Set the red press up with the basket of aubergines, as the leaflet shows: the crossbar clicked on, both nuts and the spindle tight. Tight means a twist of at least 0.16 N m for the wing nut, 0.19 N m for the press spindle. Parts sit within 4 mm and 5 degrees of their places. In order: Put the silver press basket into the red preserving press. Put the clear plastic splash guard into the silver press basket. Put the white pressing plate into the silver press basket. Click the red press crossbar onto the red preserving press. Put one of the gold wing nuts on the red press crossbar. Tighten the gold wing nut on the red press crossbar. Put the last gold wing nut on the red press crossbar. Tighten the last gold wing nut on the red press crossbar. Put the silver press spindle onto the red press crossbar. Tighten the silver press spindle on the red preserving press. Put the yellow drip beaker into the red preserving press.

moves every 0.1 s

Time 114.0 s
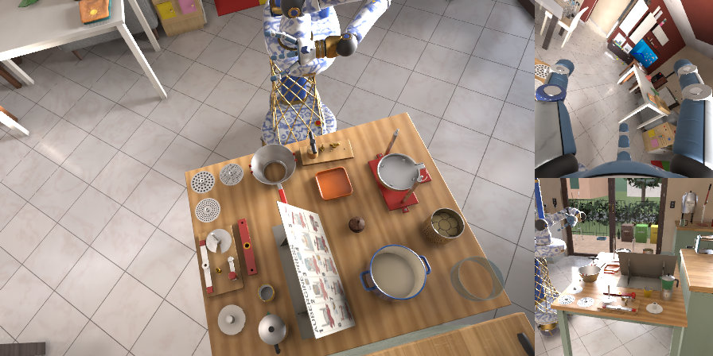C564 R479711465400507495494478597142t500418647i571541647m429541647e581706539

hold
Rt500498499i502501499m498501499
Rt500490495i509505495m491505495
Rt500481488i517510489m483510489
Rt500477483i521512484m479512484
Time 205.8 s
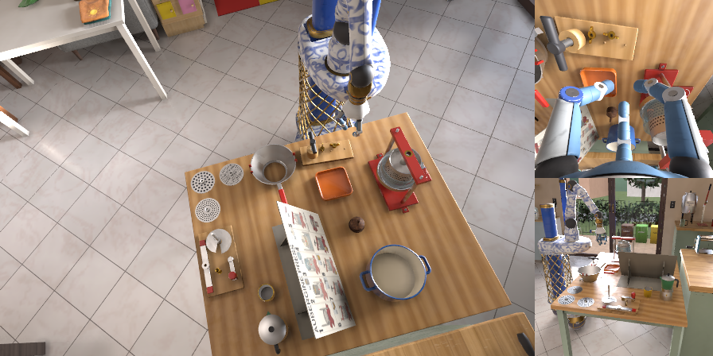C564 R548766424500599490595497469033t500475646i522512647m479512646e544645488

R474540519511511500500
R478544516508511500500
R482548513504510500500
R487550510502509500500
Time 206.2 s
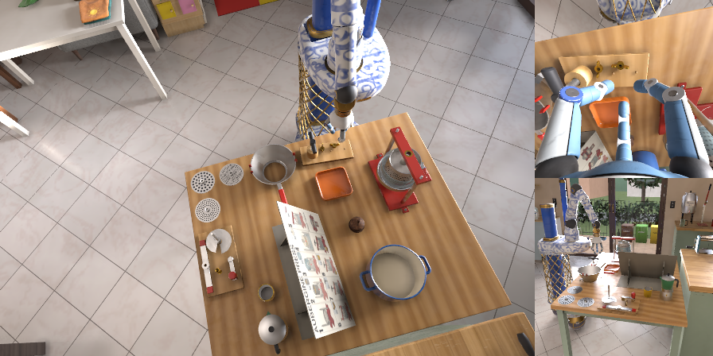C564 R539786430500600500589499455034t500475646i522512647m479512646e536652472

R493544507500508500500
R496538504500506501500
R498526502500503501500
R500516500
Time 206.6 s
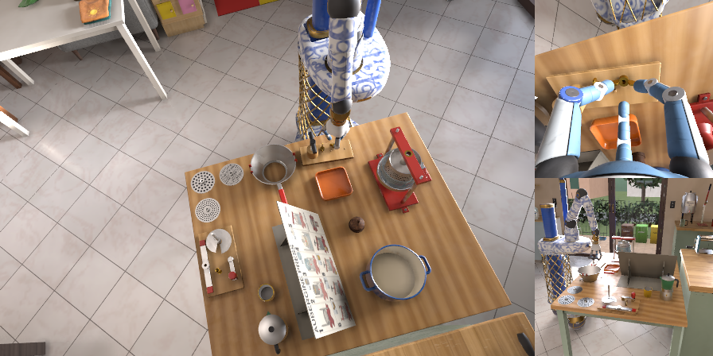C564 R537800431500600501586500448034t500475646i522512647m479512646e535661458

R500507500
R500502500
hold
hold
R500507501499502500500
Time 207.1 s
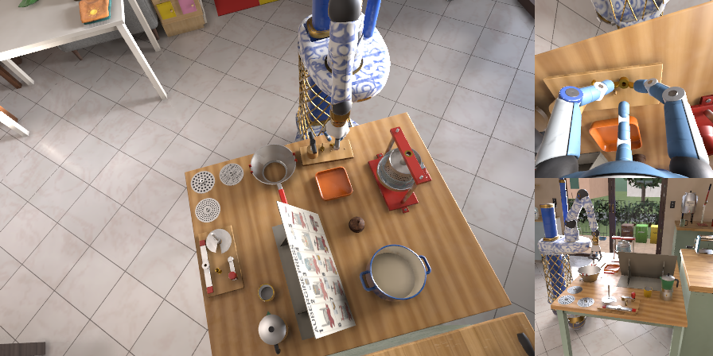C564 R537802431500600500586500448034t500475646i522512647m479512646e536662456

R500514502499503500500
R500517501
R499515500t500502500i498499500m502499500
R500510500t500508500i493496500m507496500
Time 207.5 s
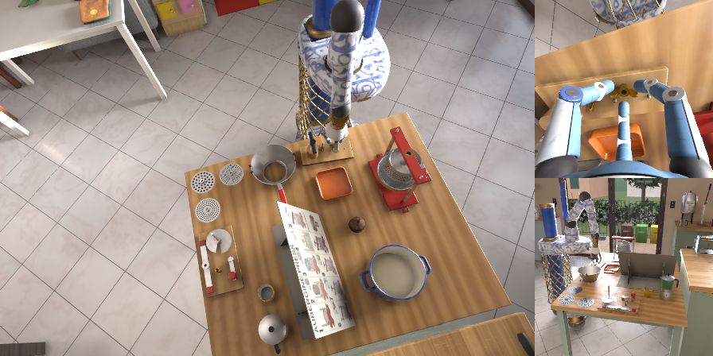C564 R537808432500600500584500446033t500476646i521512647m479512646e537667451

R500505500t500502500i498499499m502499499
Rt500506497i491495496m509495496
Rt500503500i497498500m503498500
hold
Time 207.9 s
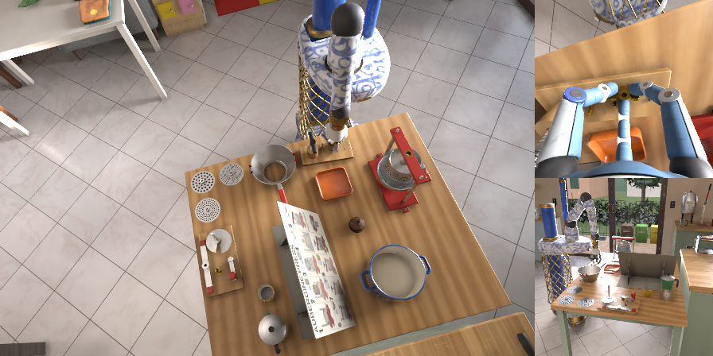C564 R537809432500600499584500446019t500482645i515509645m485509645e537668450

Ri504502502m496502502
Ri499500500m501500500
Rt500506497i491495496m509495496
Rt500512494i483491491m517490491
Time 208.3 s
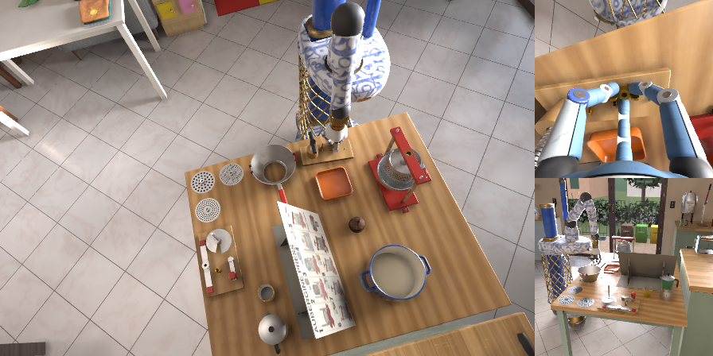C564 R537809432500600499584500446017t500484646i514508646m485508646e537668450

Rt500514492i481489488m519489488
R500495500t500513494i482491489
R500487500t500512494m518491489
R501476499500497500500
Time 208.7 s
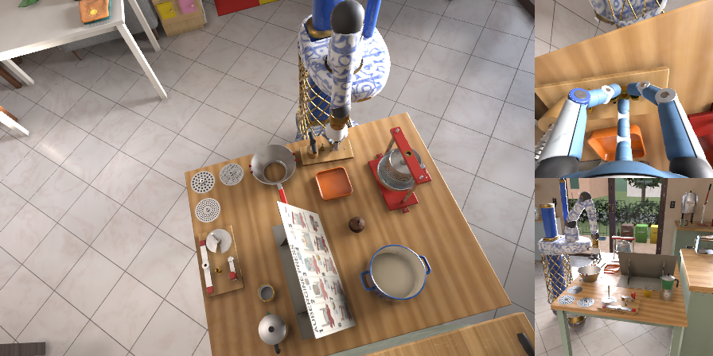C564 R537807432500600499584500446013t500486645i513506645m487507645e537666452

R502464498500494500500
R504456495500491500500
R507451491500489500500
R512450486498488500500
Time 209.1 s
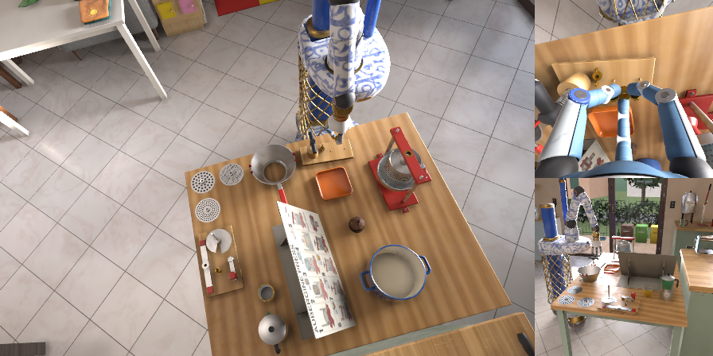C564 R539792430500600499589500455013t500486645i513506645m487507645e536655467

R517453481495487501500
R521458478492486501500
R523464476489486501500
R522471476487488500500
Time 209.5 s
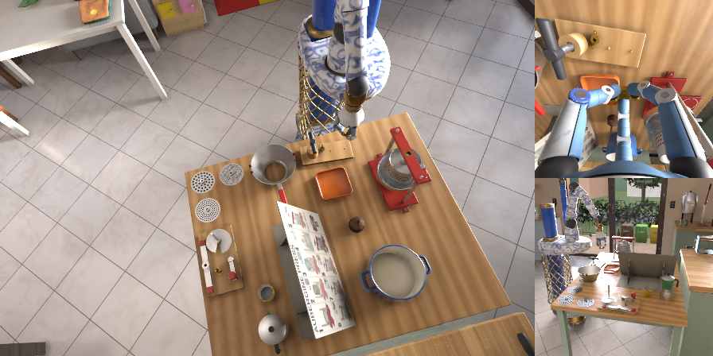C564 R546773422499599490596499473013t500486645i513506645m487507645e541647481

R522476477485489500500
R522480477485489500500i481492489
R523483477485489500500
R522485476485490500500
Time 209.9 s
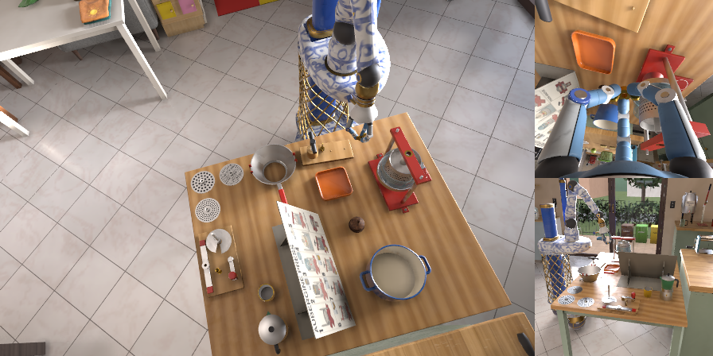C564 R557762410502594466600496493013t500486645i513506645m487507645e545645487

R519487479486491500500
R518487480489491501500
R520485479493491501500
R524482474498490502500
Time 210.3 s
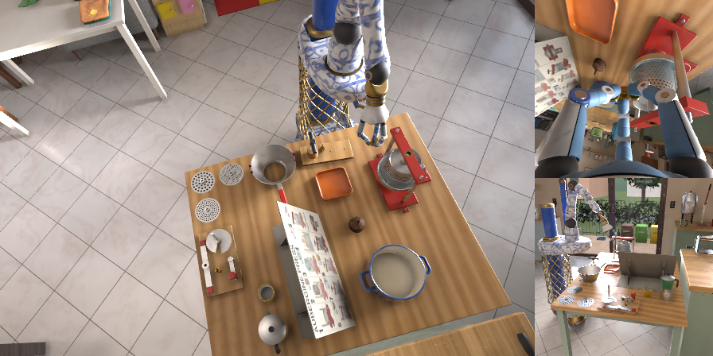C564 R566755401506588453600497507013t500486645i513506645m487507645e548645487

R528479468501488503500i481492489m519492489
R530478465505486504500
R530477465509486505500
R530478466512487506500
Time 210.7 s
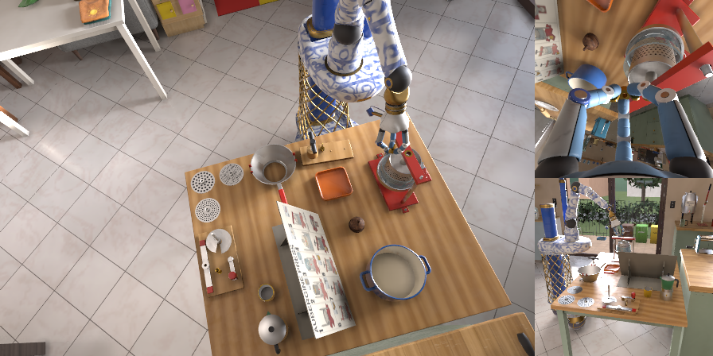C564 R578746387509592461597502526013t500487645i513506645m487507645e545649476

R529479467512488506500
R530479466513489506500
R529481465513489505500
R527490467513490505500
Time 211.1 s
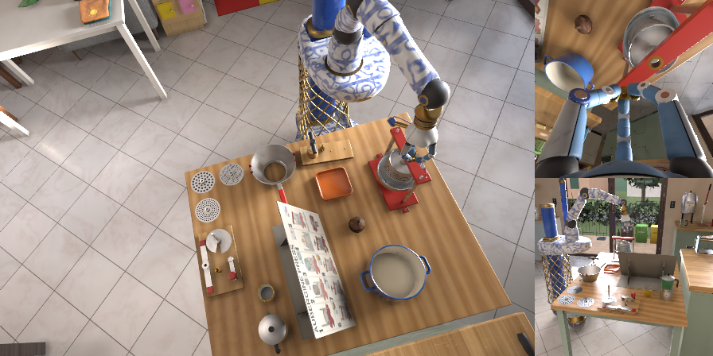C564 R591737374506598481590503543013t500487645i513506645m487507645e549661455

R522502473512493504500
R516513481510494504500
R509520488508495503500
R505521493505496502500
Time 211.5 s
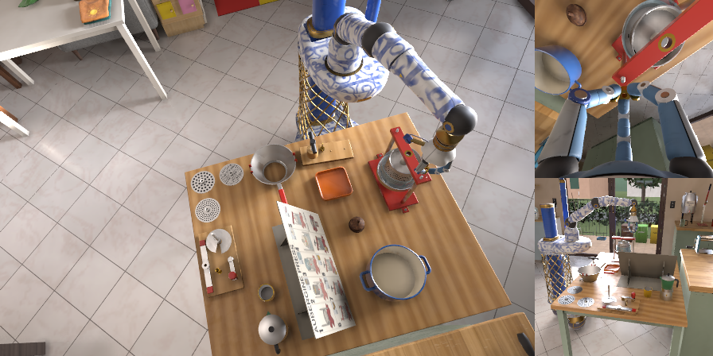C564 R598742366501600498585500552013t500487645i513506645m487507645e561680439

R502517496
R500510499
Rt500511495i480493489
R500501500
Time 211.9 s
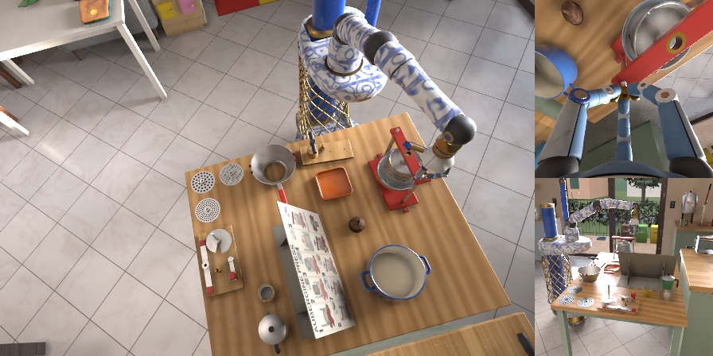C564 R599747365501600500584500554013t500487645i513506645m487507645e562684437

hold
hold
R499499500501500500500
R498500501502500501500
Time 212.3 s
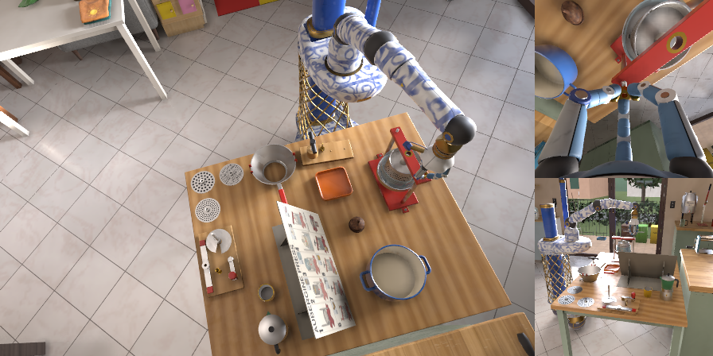C564 R599747365501600499584500553012t500487645i513507645m487507645e562684437

R498502501502500501500
R498503500m519493489
R499504500
R500505500
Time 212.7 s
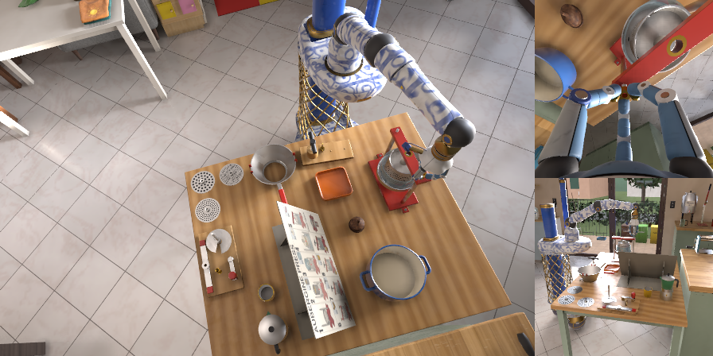C564 R598748365500600502584499553013t500487645i513507645m487508645e562685436

R500505500
R500505500
R500505501
R500505501
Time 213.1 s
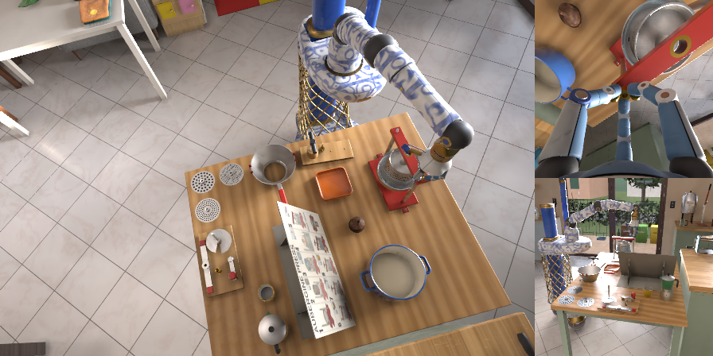C564 R598750365500600502584499553013t500487645i513507645m487508645e562685436

R500504500
R500504501
R500499500
R500499500
